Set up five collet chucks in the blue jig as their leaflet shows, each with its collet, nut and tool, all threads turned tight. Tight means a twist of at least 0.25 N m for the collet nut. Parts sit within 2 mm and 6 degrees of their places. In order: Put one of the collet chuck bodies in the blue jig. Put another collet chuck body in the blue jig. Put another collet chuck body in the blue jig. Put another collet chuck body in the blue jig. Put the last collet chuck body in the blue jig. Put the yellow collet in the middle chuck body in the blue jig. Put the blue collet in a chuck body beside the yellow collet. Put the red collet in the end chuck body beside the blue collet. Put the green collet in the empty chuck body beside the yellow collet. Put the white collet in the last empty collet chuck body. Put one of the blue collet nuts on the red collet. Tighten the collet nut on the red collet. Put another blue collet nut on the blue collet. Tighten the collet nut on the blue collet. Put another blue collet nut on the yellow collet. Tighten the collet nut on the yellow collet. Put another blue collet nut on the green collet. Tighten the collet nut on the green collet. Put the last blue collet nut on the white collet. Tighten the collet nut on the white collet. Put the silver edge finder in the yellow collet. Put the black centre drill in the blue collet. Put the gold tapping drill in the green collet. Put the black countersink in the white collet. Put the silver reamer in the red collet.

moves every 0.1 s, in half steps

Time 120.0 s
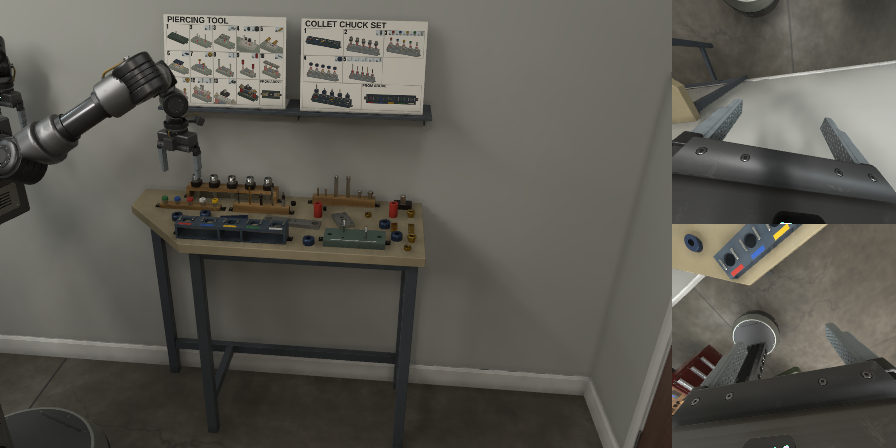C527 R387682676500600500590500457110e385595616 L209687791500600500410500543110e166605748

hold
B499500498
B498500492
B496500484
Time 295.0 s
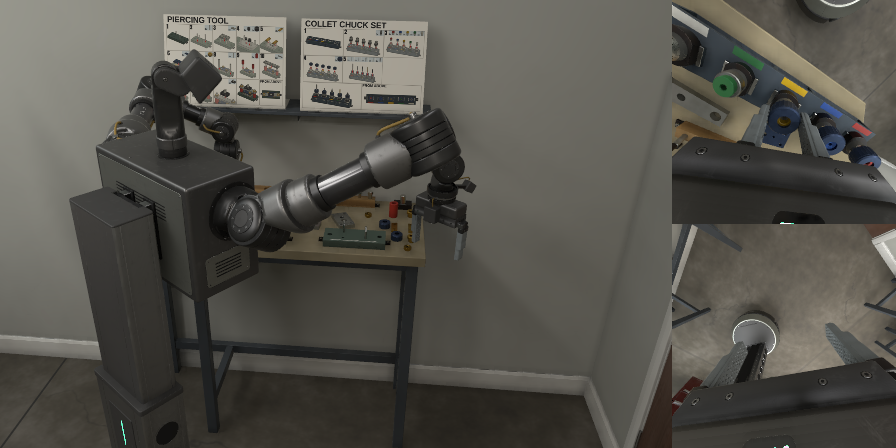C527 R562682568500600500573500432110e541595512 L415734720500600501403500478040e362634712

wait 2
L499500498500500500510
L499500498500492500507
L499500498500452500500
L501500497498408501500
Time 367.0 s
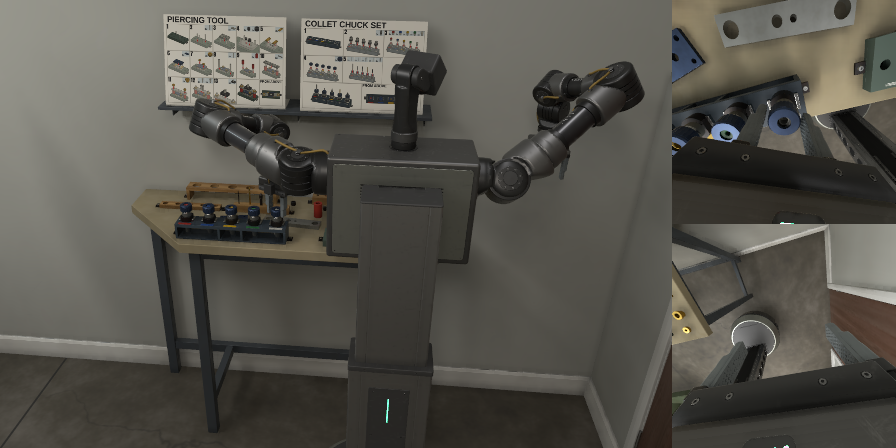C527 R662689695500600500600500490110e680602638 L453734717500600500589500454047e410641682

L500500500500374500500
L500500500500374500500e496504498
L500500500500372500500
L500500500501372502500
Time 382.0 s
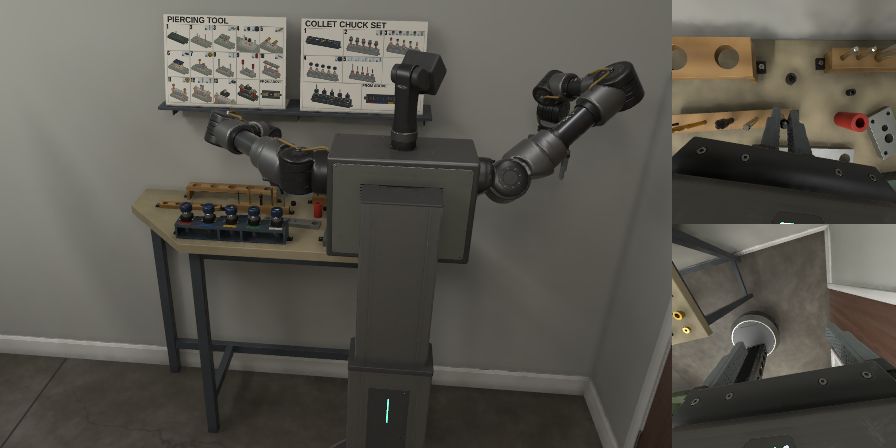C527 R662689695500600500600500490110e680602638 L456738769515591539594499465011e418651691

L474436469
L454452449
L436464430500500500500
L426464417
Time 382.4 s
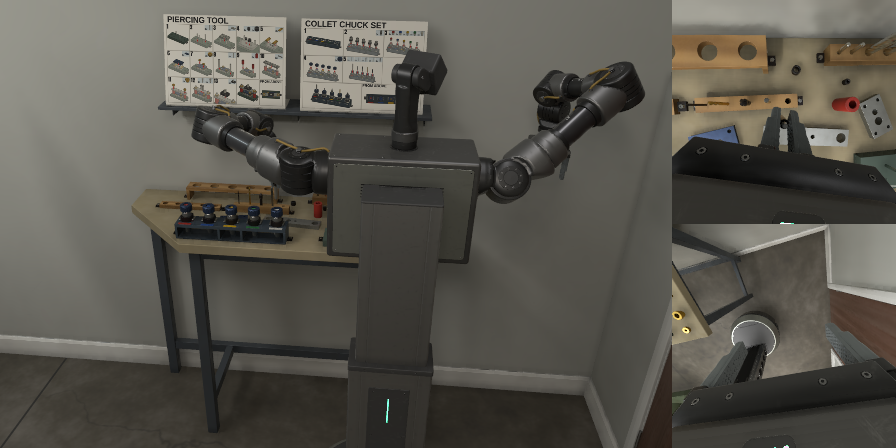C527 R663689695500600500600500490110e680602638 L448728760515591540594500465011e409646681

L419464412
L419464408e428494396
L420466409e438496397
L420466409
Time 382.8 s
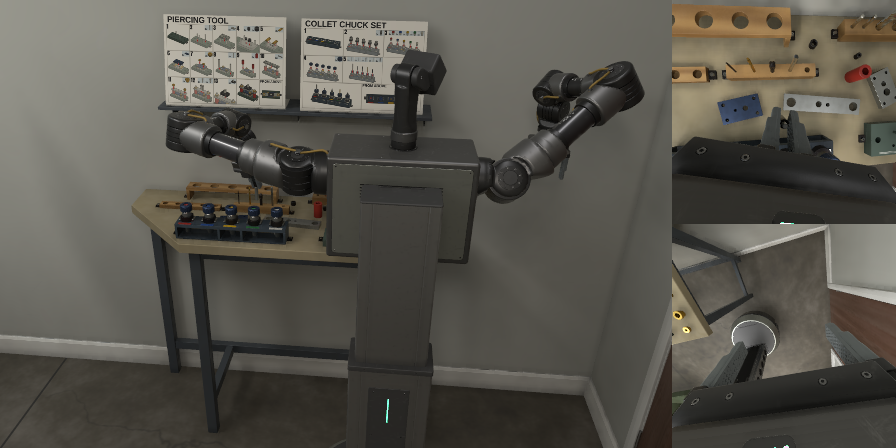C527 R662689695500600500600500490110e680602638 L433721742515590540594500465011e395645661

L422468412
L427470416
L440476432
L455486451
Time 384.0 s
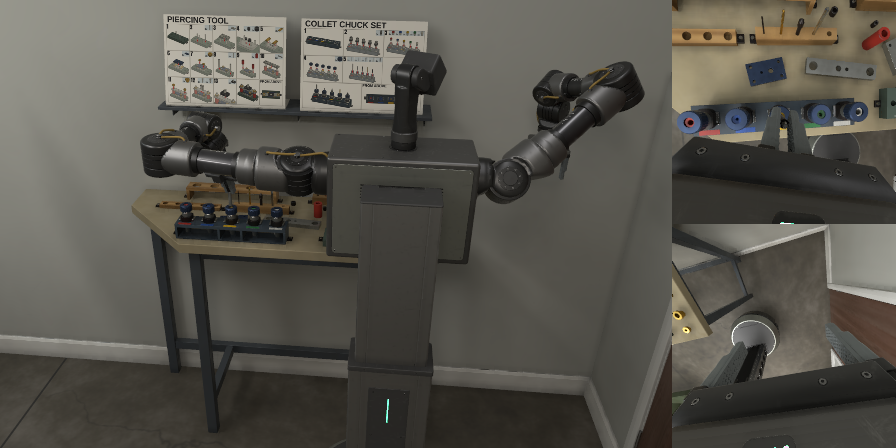C527 R662689695500600500600500490110e680602638 L415717722515591540594500465011e386652637

L501510502
L500514500
L500514500
L500510500
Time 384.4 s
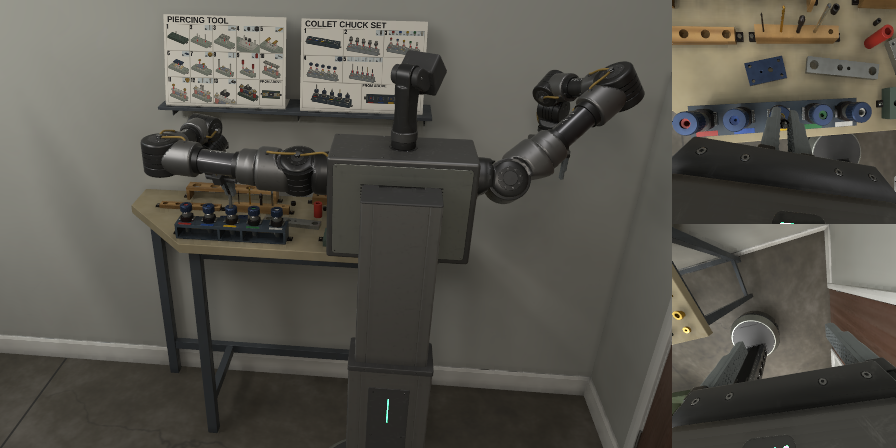C527 R662689695500600500600500490110e680602638 L415719722515591539594500465011e386652637

hold
hold
hold
hold
L500512500
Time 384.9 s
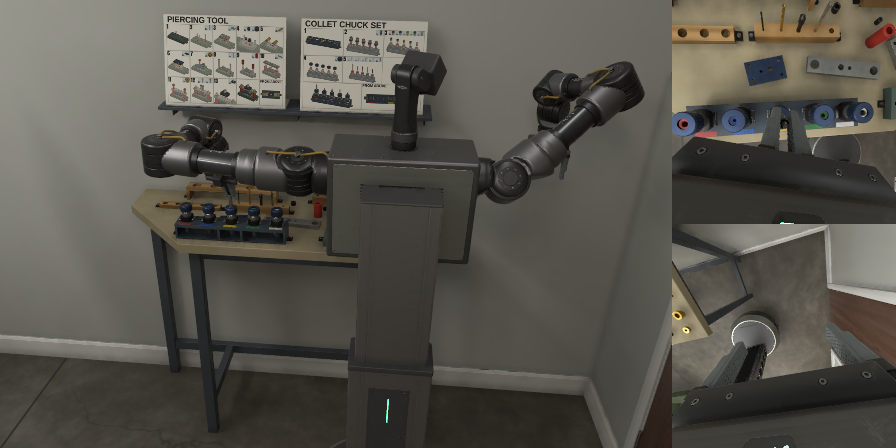C527 R662689695500600500600500490110e680602638 L415720722515591540594500465011e386652637

L499524498
L501532497
L499530498
L499526498
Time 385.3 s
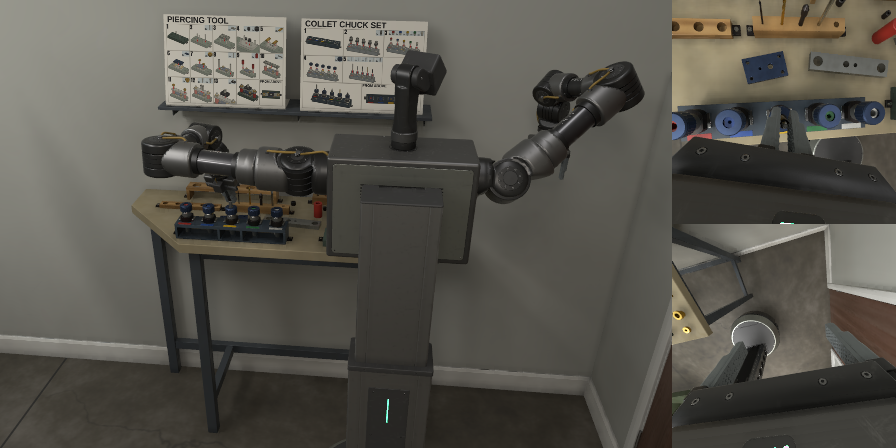C527 R662689695500600500600500490110e680602638 L415726722515591540594500465011e386653638

L500520500500500500512
hold
hold
L499500498
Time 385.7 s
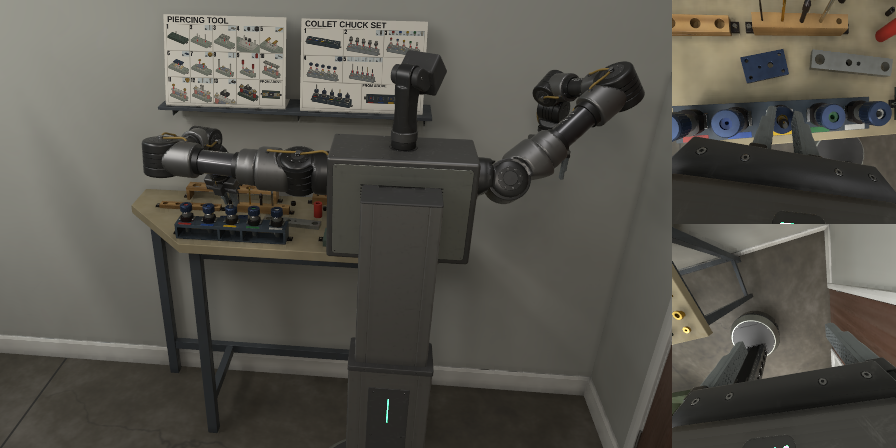C527 R663689695500600500600500490110e680602638 L415728722515591540594500465023e386653638

hold
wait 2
L502480499
L501462502501500502497
L502446506
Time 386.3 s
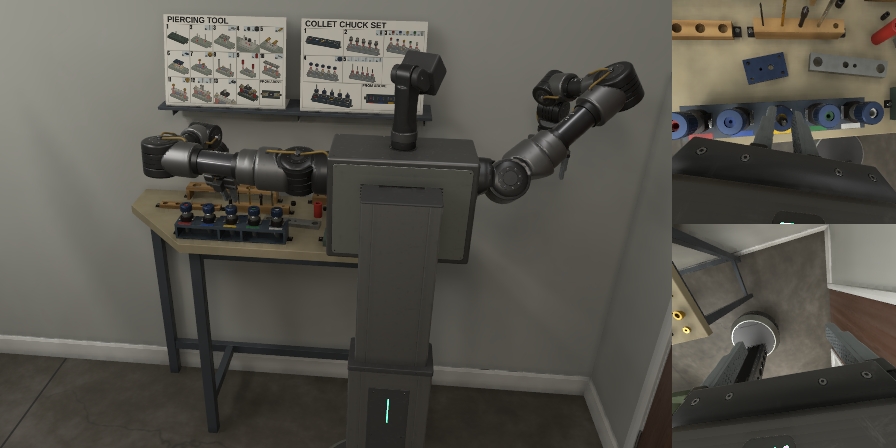C527 R662689695500600500600500490110e680602638 L415723722514591540594500465020e386653637

L501450512
L499466532
L496490551
L493512577
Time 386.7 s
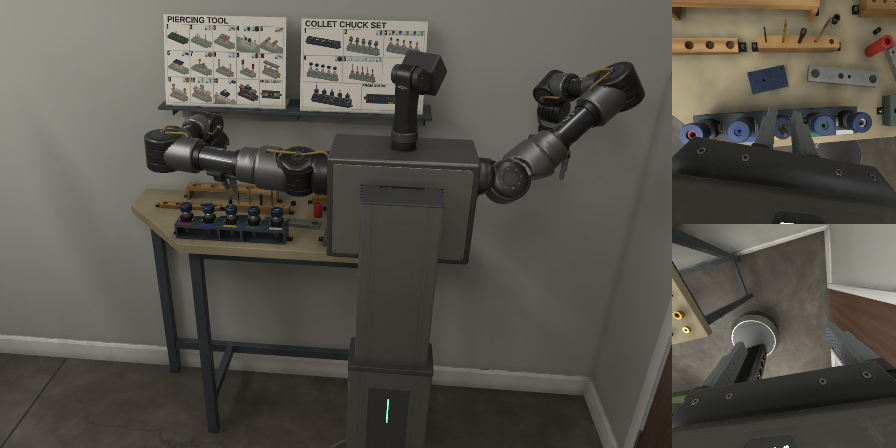C527 R663689695500600500600500490110e680602638 L415718729514591540594501465020e387650642

L491524595e532470584
L492530607e540472596
L490528610e549486602
L492530611e558496605
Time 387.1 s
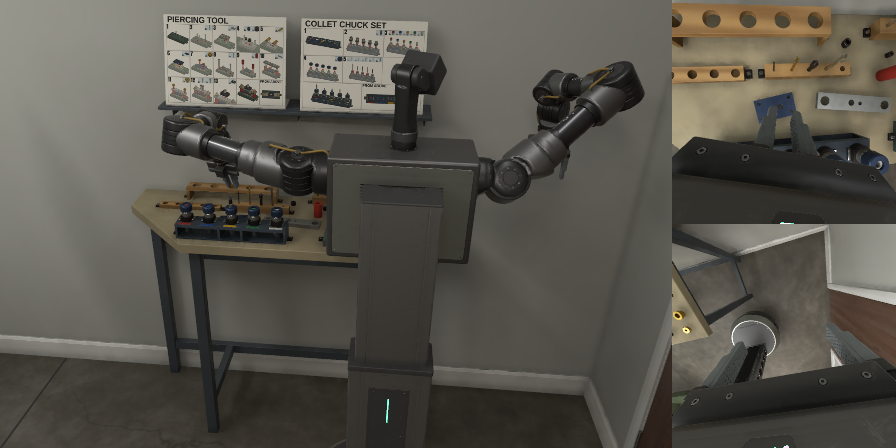C527 R663689695500600500600500490110e680602638 L413724750515591539594500465020e394646660

L492532607e563508602
L494532588e558510584
L500534565e547516563
L501536540e532524541
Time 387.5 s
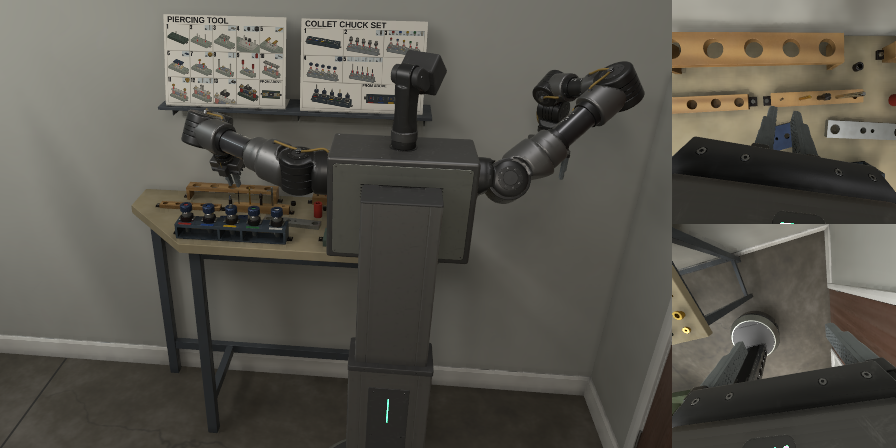C527 R663689695500600500600500490110e680602638 L412730766515591539594500465020e405647677

L503530522e518522524
L502520511
hold
L500502500500500500500
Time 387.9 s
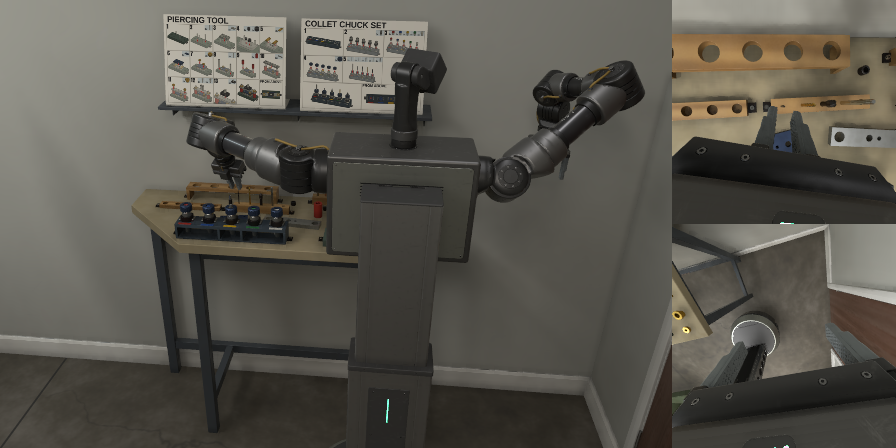C527 R662689695500600500600500490110e680602638 L412734768514591540594500465020e408650681

hold
hold
L502516506
L504532514
L506546520
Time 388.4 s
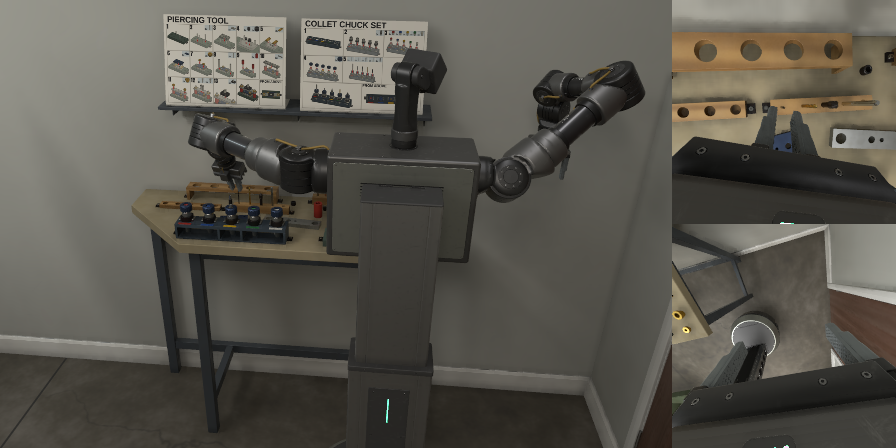C527 R662689695500600500600500490110e680602638 L413736769514591540594500465020e409652682

L506544520
L505538518
L505528511
L503516505
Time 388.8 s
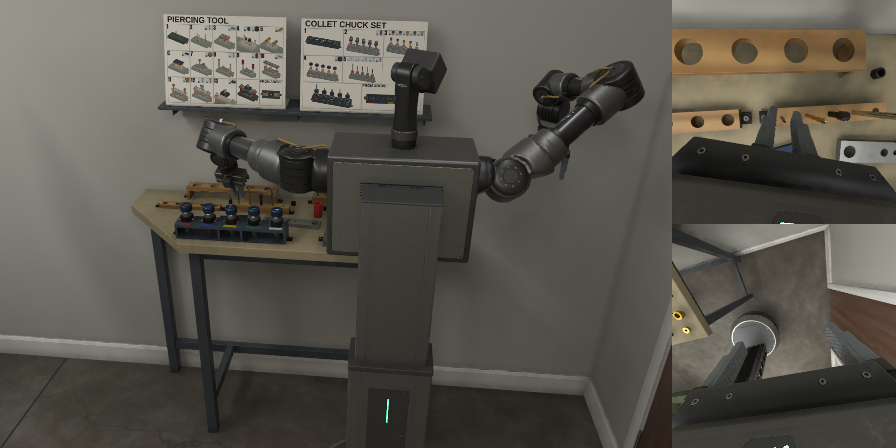C527 R663689695500600500600500490110e680602638 L414744772515591539594500465020e414657687

hold
L500500500
L500500500500500500480
hold
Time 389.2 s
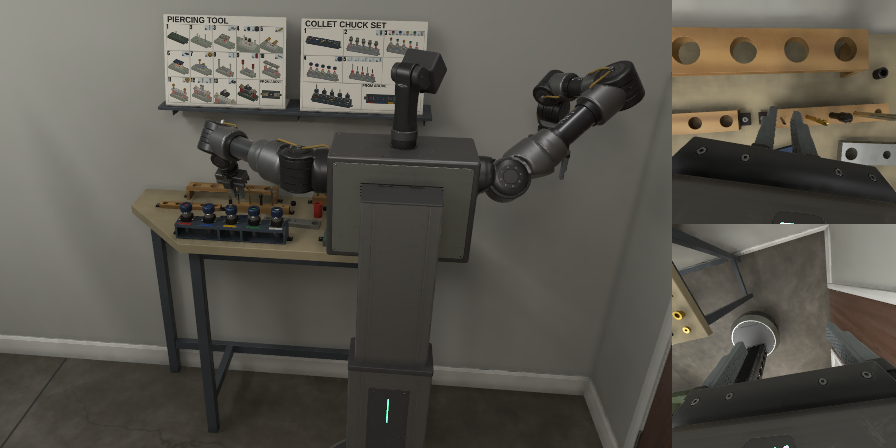C527 R662689695500600500600500490110e680602638 L414745773514591540594500465018e414658687

hold
hold
hold
hold
L500482500
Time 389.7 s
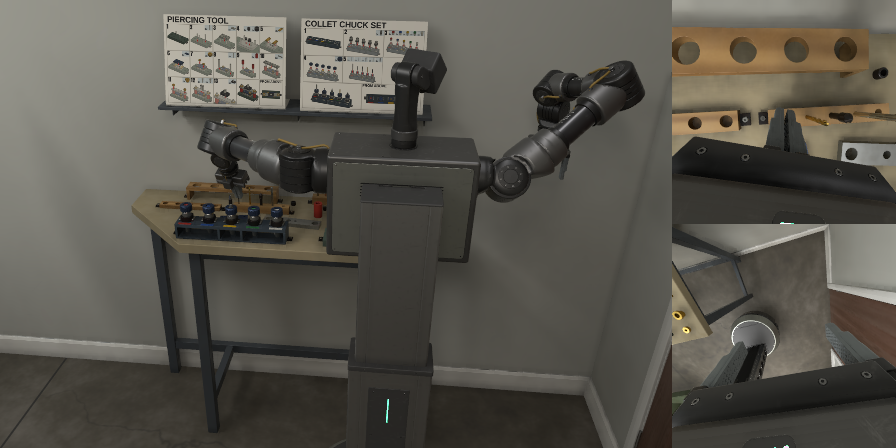C527 R662689695500600500600500490110e680602638 L414745772515591540594500465003e414658687

L500462500
L499440498
L496430491
L488436472
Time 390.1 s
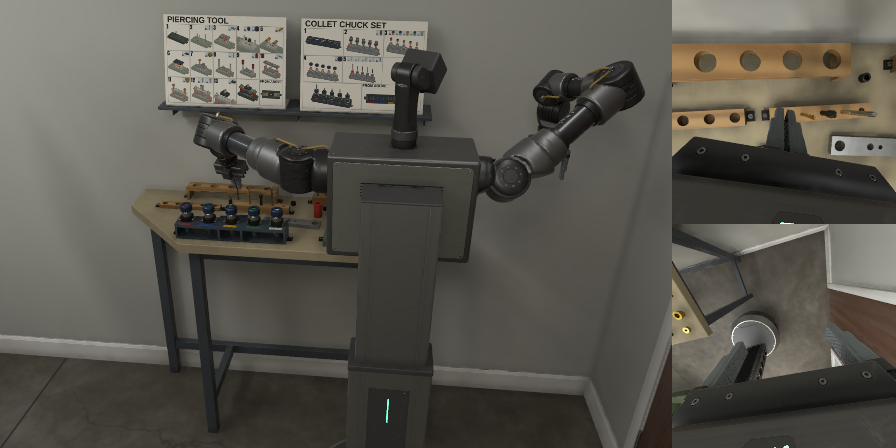C527 R663689695500600500600500490110e680602638 L414733772514591540594500465003e412652685

L481448450
L471460428
L465462412
L463464402
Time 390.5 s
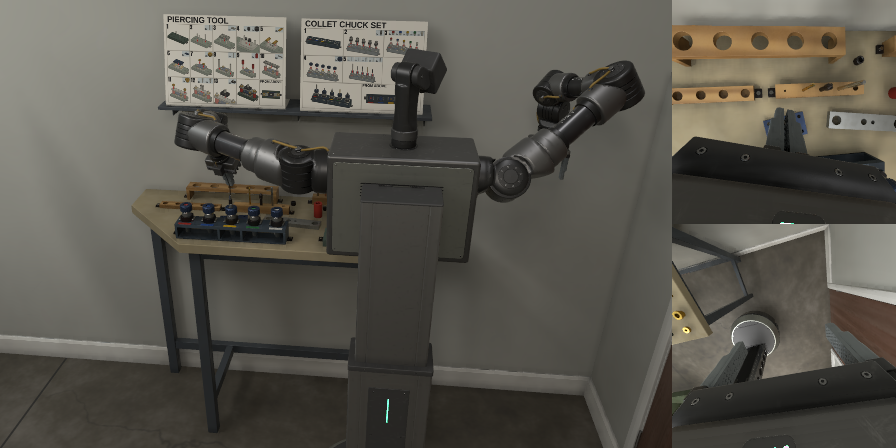C527 R662689695500600500600500490110e680602638 L409726760514591540594501465003e401647672

L461462399
L463462397
L462462400
L465466405
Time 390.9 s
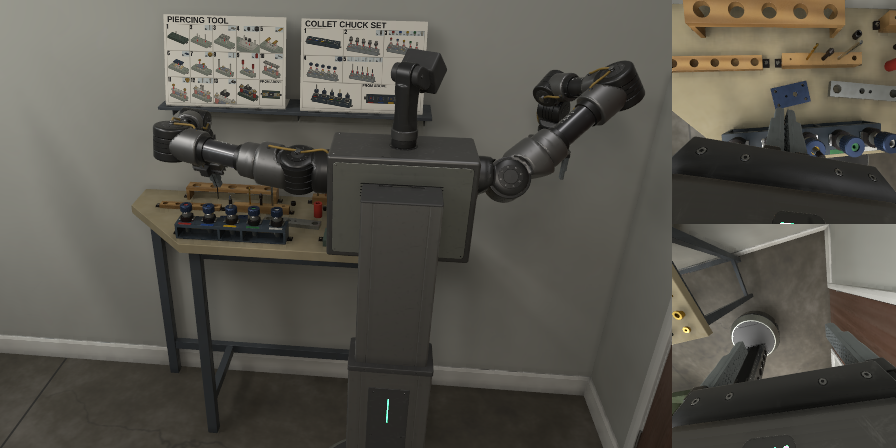C527 R663689695500600500600500490110e680602638 L401718738514590540594501465003e390647651

L468470416
L473480431
L479488451
L488504472
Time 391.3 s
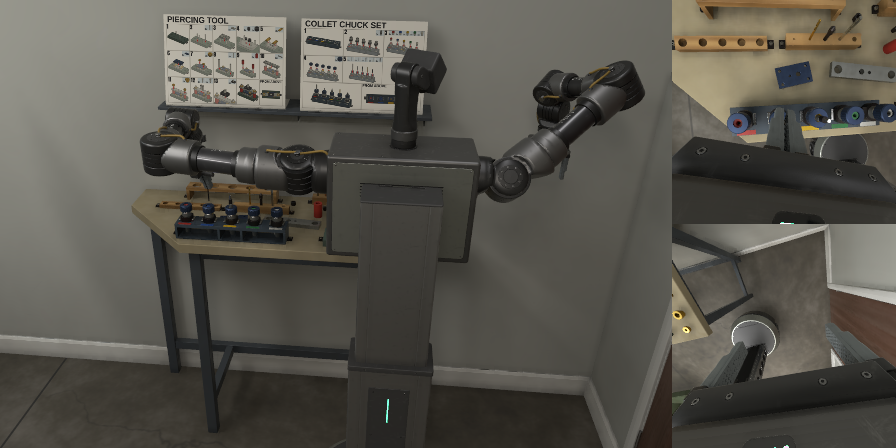C527 R662689695500600500600500490110e680602638 L396714725514590540594500465003e386651637

L494516484
L498516494
hold
hold
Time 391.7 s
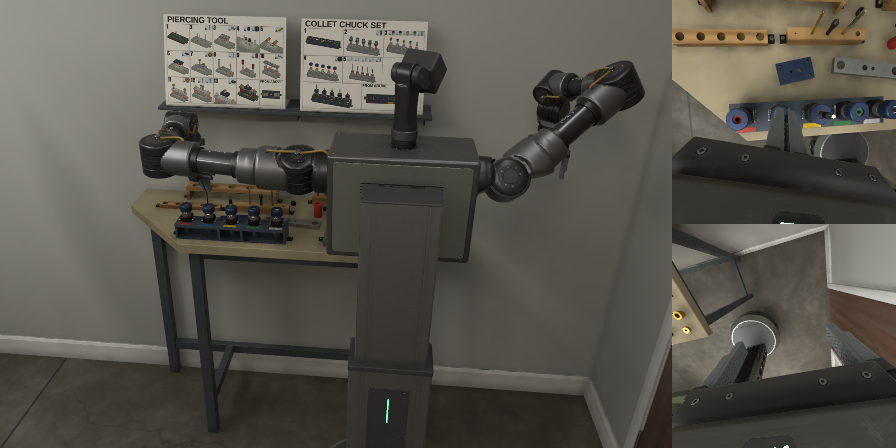C527 R662689695500600500600500490110e680602638 L396717724514591540594500465003e385652636

hold
L501506502
L502512503
L502516503
L501514502
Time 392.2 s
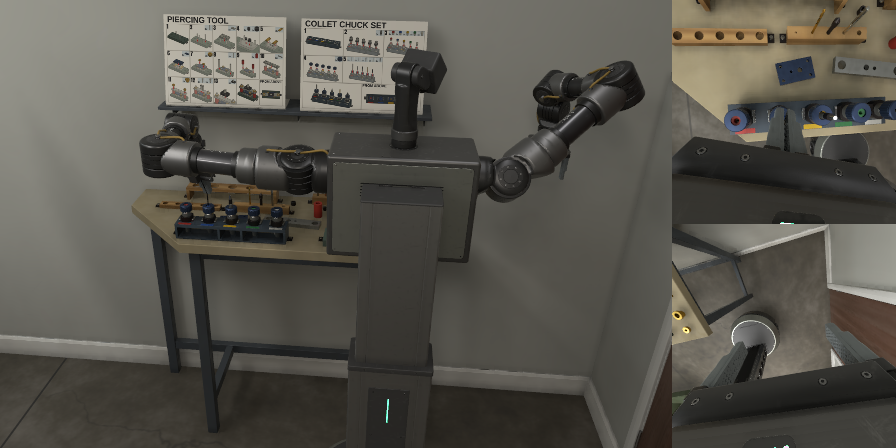C527 R663689695500600500600500490110e680602638 L396718724514591540594500465003e385652636

L502510499
hold
hold
hold
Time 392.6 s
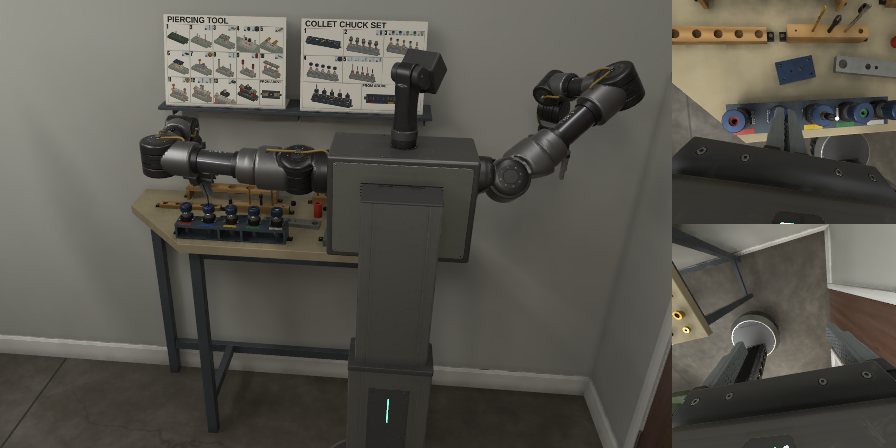C527 R662689695500600500600500490110e680602638 L396720724514591540594500465003e385652636

hold
L500510500
L500524500
L500532500
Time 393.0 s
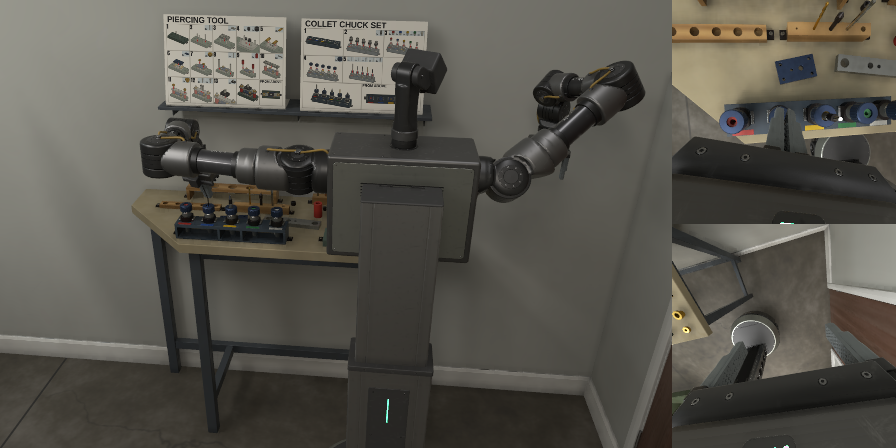C527 R663689695500600500600500490110e680602638 L396723724514591540594500465003e385652636

L499532498
L499526498
L500520500500500500517
L500510500
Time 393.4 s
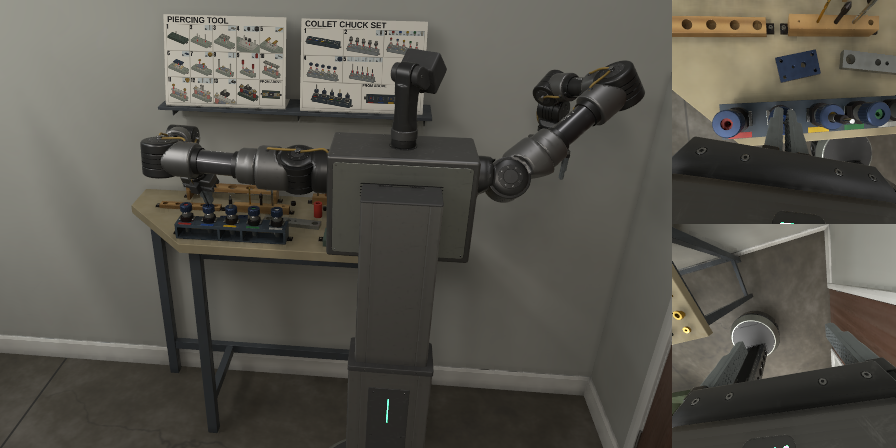C527 R662689695500600500600500490110e680602638 L396727724515591540594500465013e385653636

hold
hold
hold
hold
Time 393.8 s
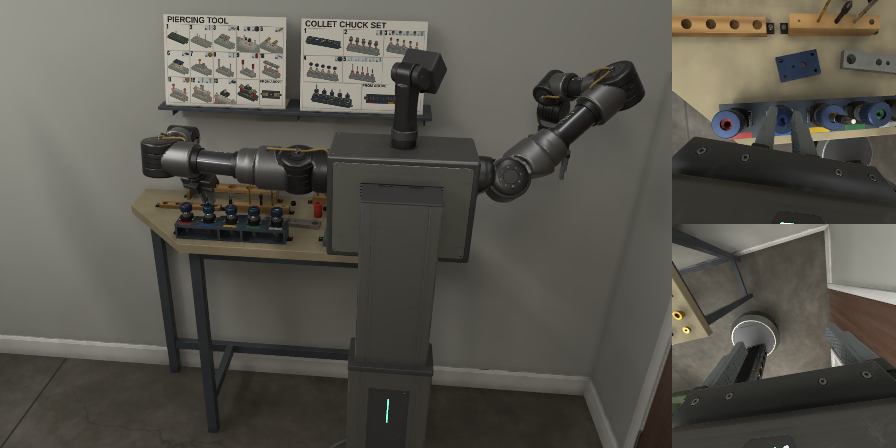C527 R662689695500600500600500490110e680602638 L396728724515591540594500465020e385653636

hold
L502482503
L507468510
L519470528502500499500
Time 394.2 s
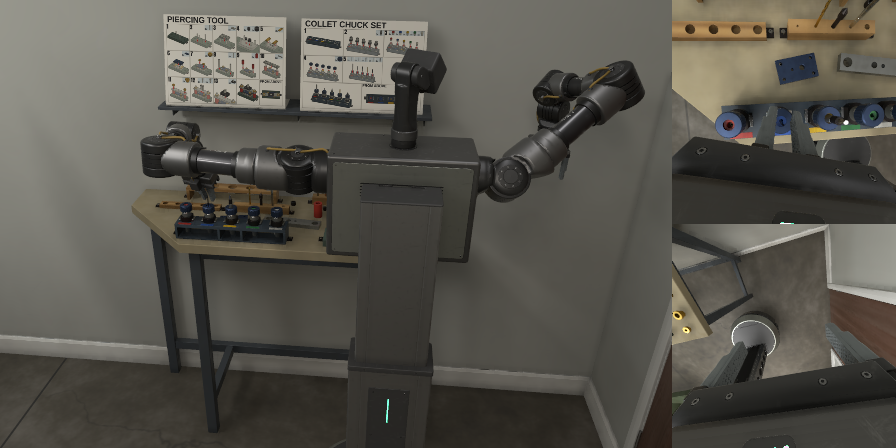C527 R662689695500600500600500490110e680602638 L397724725515591540594500465020e385652637

L531486547
L547502570
L558510586
L566514598
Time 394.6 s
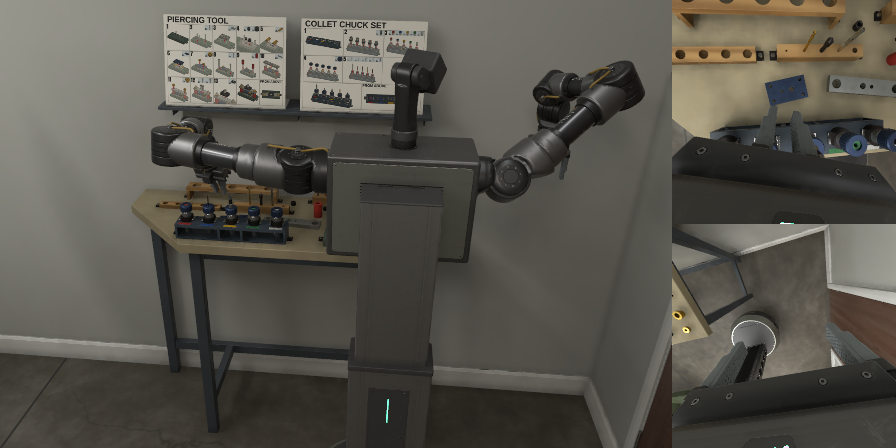C527 R662689695500600500600500490110e680601638 L406724739515590540594500465020e389649649

L568514601e550484606
L567514600500500500500e560486607
L563514595
L552520581
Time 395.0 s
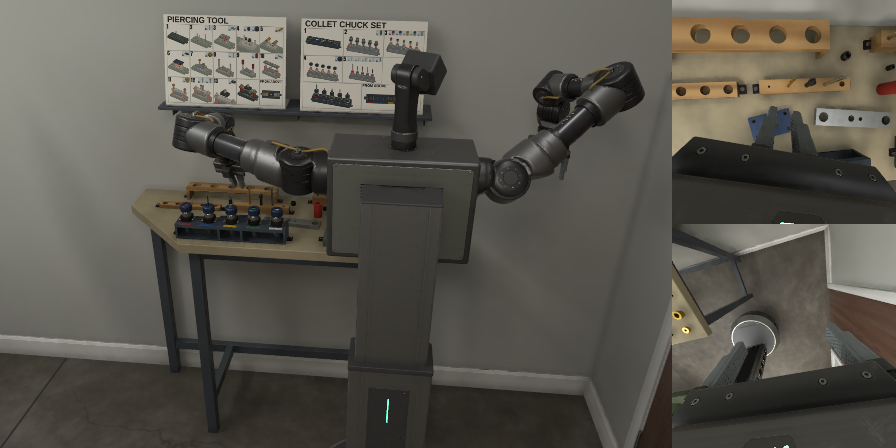C527 R663689695500600500600500490110e680602638 L418727759515591539594499465020e400647670

L539524563
L523532542
L511530524
L505520511
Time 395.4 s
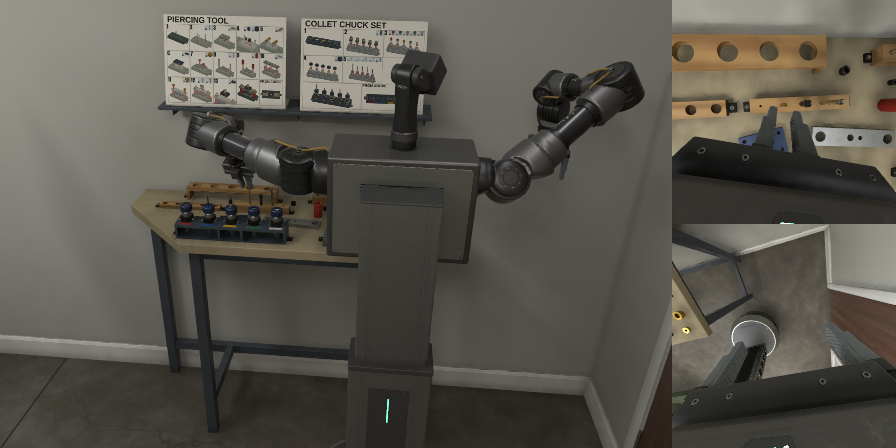C527 R663689695500600500600500490110e680602638 L423732766515591539594499465020e407650680

L501508502
hold
hold
hold
L503516508
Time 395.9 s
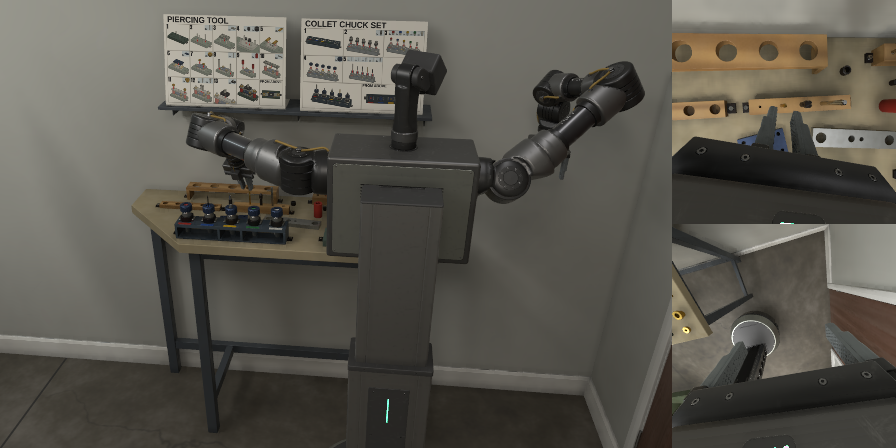C527 R663689695500600500600500490110e680602638 L423733767515590540594500465020e407650680

L504534517
L506546520
L507546522
L507538517
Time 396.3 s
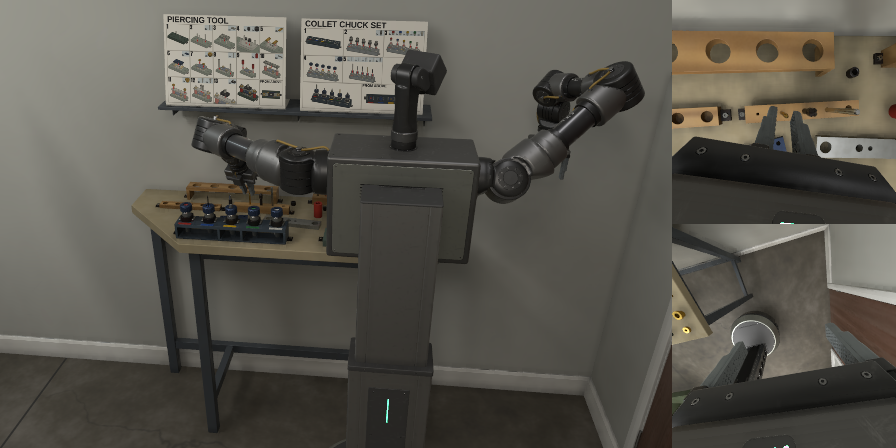C527 R662689695500600500600500490110e680602638 L424741770515591540594499465020e411655684

L505528511
L503516505501500502500
hold
hold
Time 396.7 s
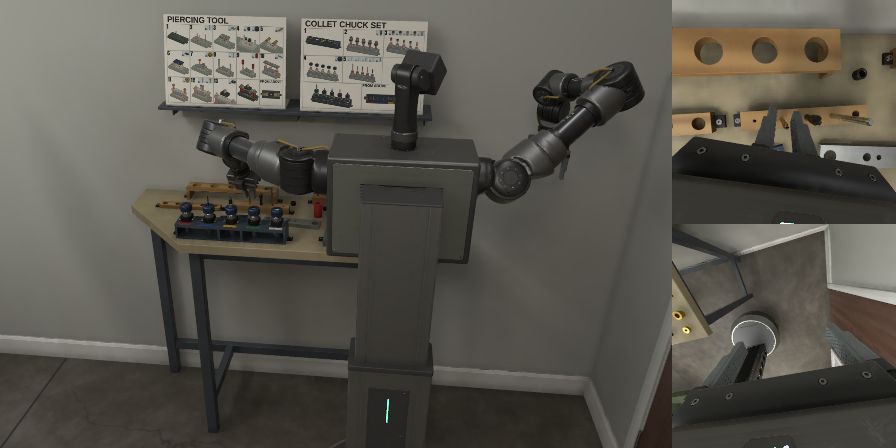C527 R662689695500600500600500490110e680602638 L424745772515591540594500465020e413657686

L500498500500500500480
hold
hold
L500500500
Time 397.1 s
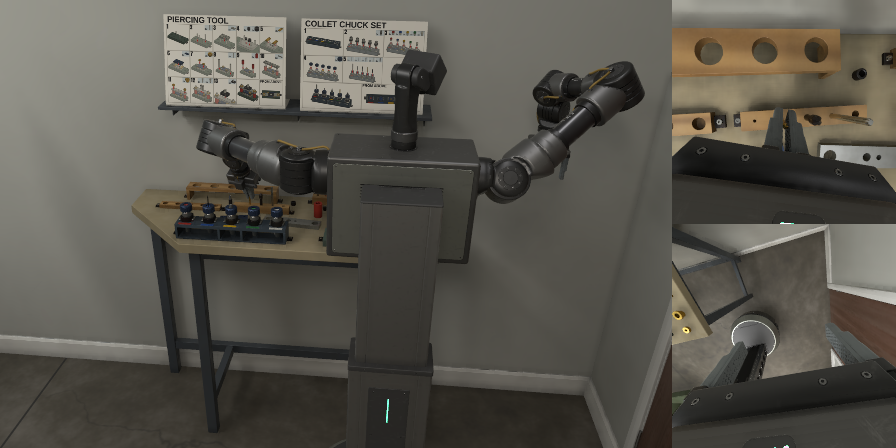C527 R663689695500600500600500490110e680602638 L424745772515591540594500465005e413657686

hold
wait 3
L500482500
L500462500
L501440497
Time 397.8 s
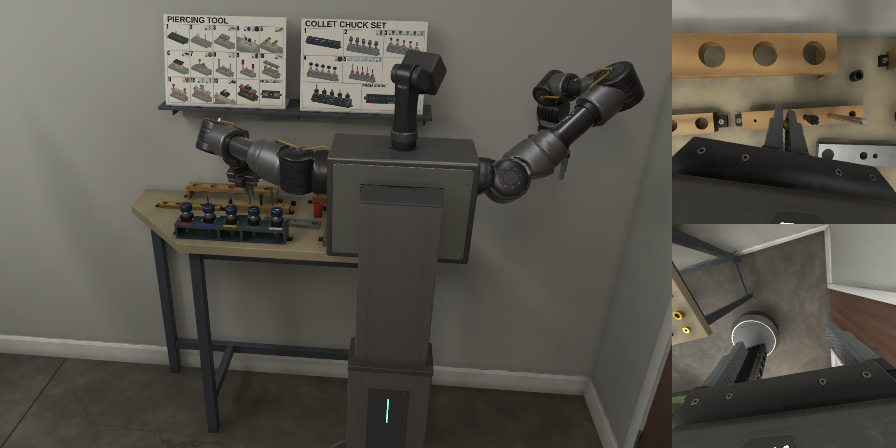C527 R662689695500600500600500490110e680602638 L424742772515591540594500465005e413655686

L502432489
L506436469
L510448447
L514460423
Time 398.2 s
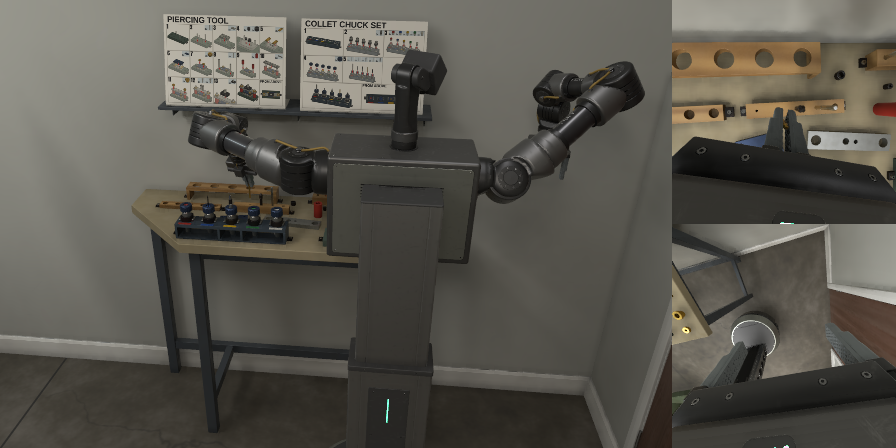C527 R663689695500600500600500490110e680602638 L426730767514590540594501465005e407649680

L517462407
L519464396e446480423
L520462393e448488419
L521464392e454496420
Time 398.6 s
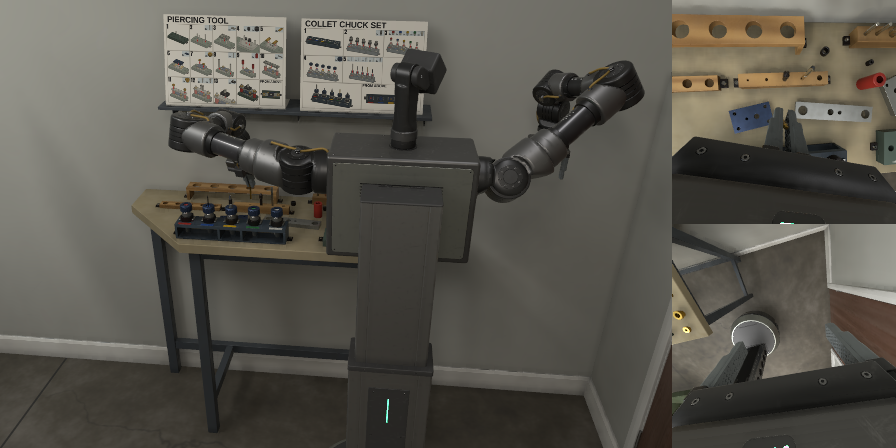C527 R662689695500600500600500490110e680601638 L429722748514590541594501465005e396646664

L520464393e460502423
L520466400
L518470408
L514480428
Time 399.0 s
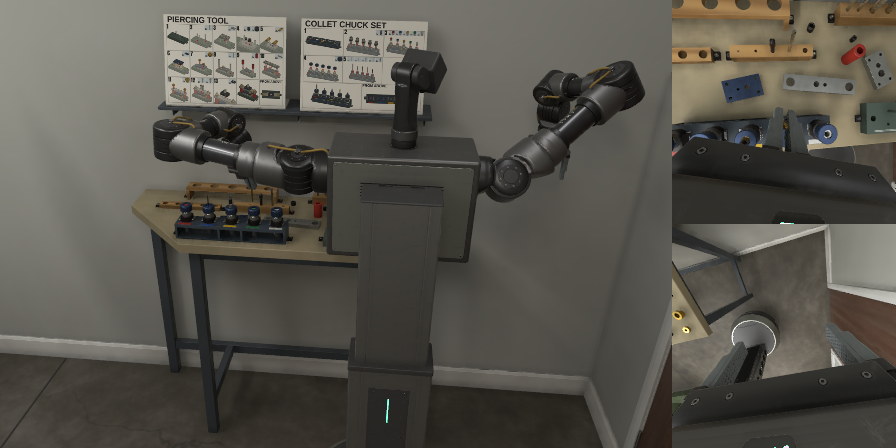C527 R662689695500600500600500490110e680602638 L433716728514590541594501465005e389647650

L509488446
L507506467
L504516485
L501516494
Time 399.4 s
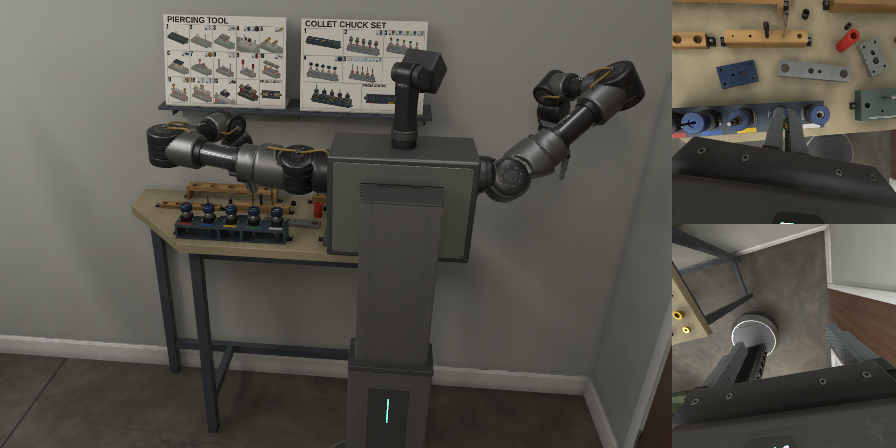C527 R663689695500600500600500490110e680601638 L435715721514590540594500465005e388648645

hold
hold
hold
L502506499
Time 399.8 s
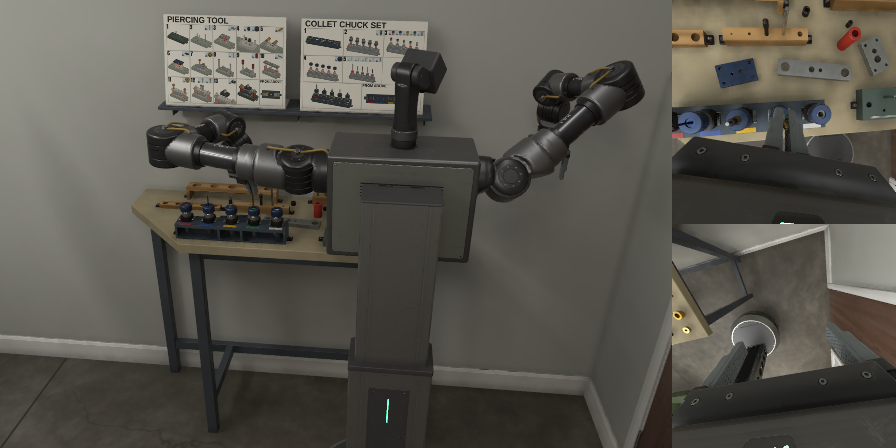C527 R662689695500600500600500490110e680601638 L435717720515591540594500465005e388648645

L503514501
L501518502
L501514502
L500508500
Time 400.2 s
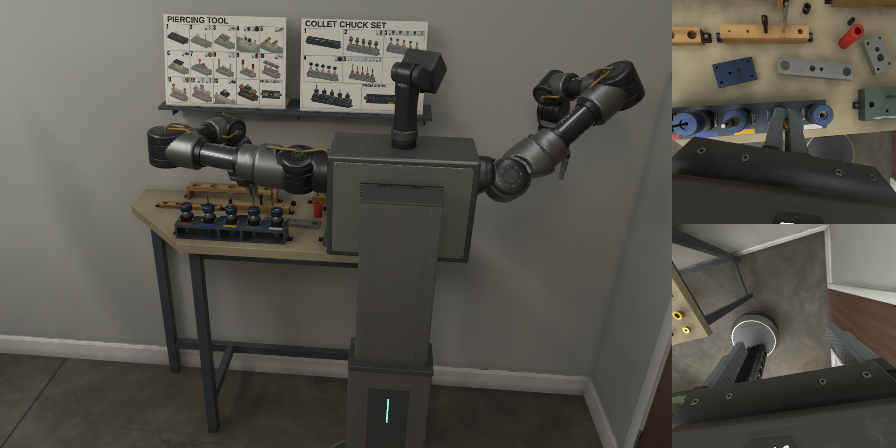C527 R662689695500600500600500490110e680601638 L435719721515591540594500465005e388649645

hold
hold
hold
L500512500
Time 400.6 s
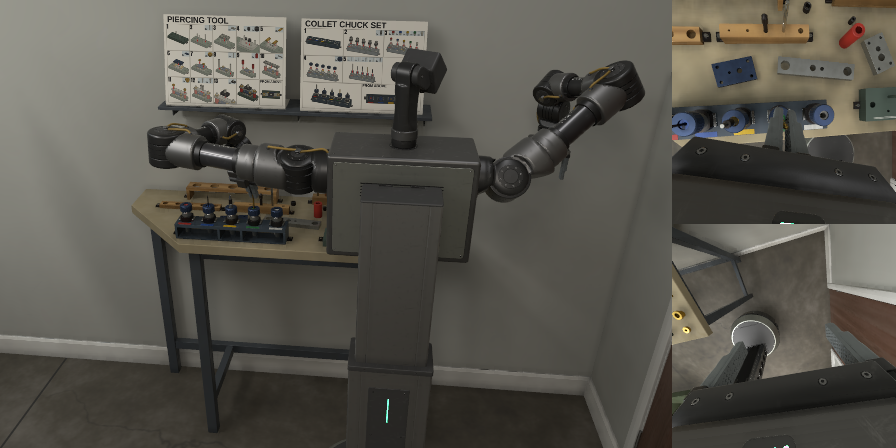C527 R663689695500600500600500490110e680601638 L435720721515591540594500465005e388649645

L500524500
L499532498
L499530498
L500526500
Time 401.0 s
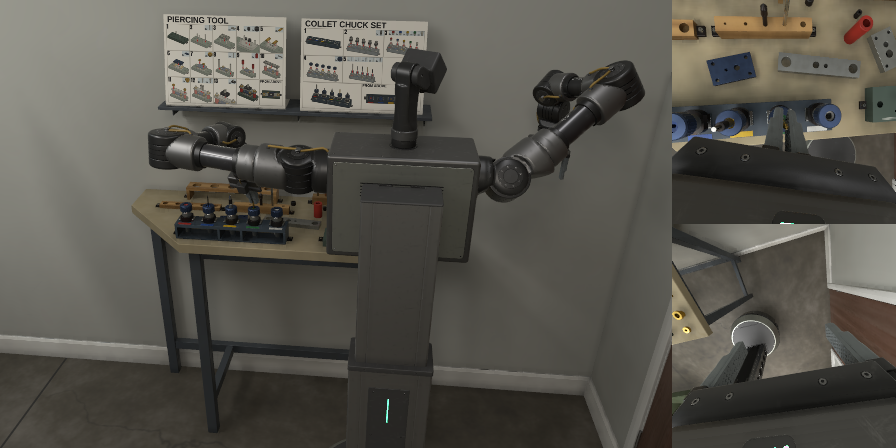C527 R662689695500600500600500490110e680601638 L435726720515591540594500465005e388650646

L500520500500498500515
L500510500
L500504500500500500500
hold
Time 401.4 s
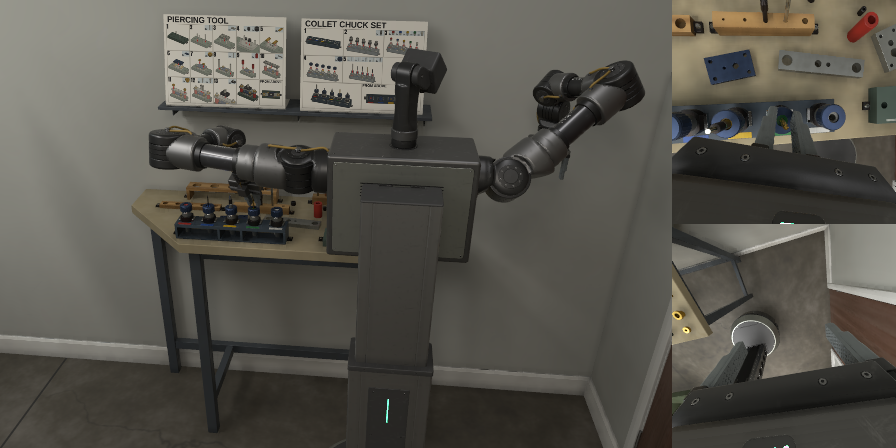C527 R663689695500600500600500490110e680601638 L435728721514591540594500465020e388651646

hold
hold
hold
hold
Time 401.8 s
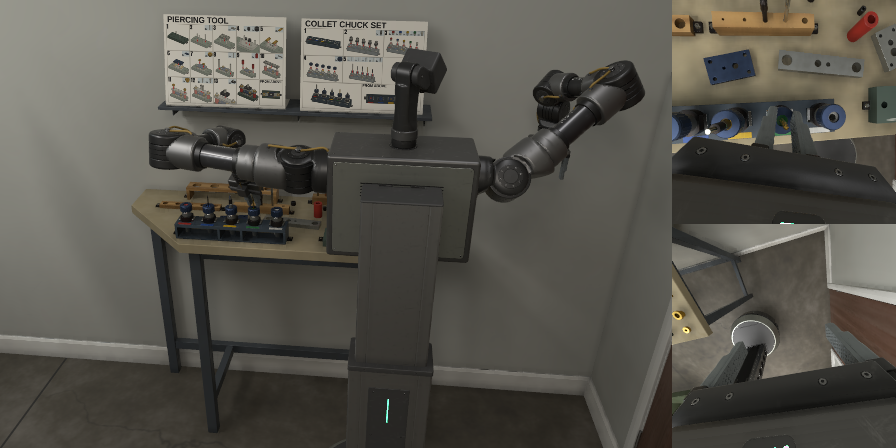C527 R662689695500600500600500490110e680601638 L435728721515591540594500465020e388651646

L500482500
L500464500500500500506
L500452507
L499454517
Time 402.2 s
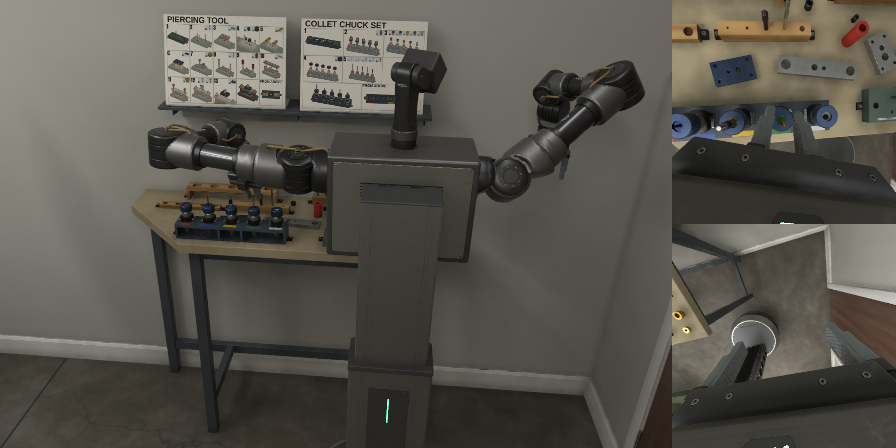C527 R662689695500600500600500490110e680601638 L435721721515590540594500465026e388650646

L499472534
L498494554
L496514577e526482560
L494524595
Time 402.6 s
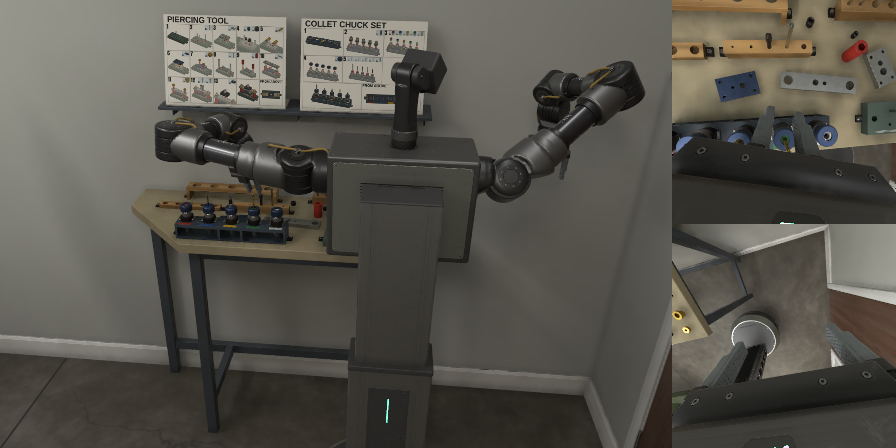C527 R662689695500600500600500490110e680602638 L434721733515591539594500465026e391647653

L493524608500500500500
L496526609
L496526606
L495528600
